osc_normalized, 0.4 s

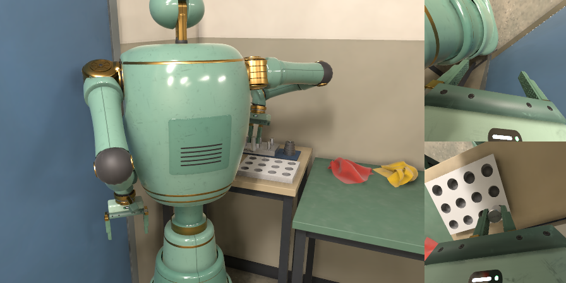R 299 -373 961, -21 21 -95, 72 70 -1, 25. L 33 205 775, 0 0 -100, 0 100 0, 110. Base. Camera -1053 256 1448, 90 -29 -31, -31 -95 0

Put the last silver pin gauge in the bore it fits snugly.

[0.568, 0.171, -0.017, 0.000, 0.000, 0.000, 1.00, 0.000, 0.000, 0.000, 0.000, 0.000, 0.000, -1.00, 0.000, 0.000, 0.000]
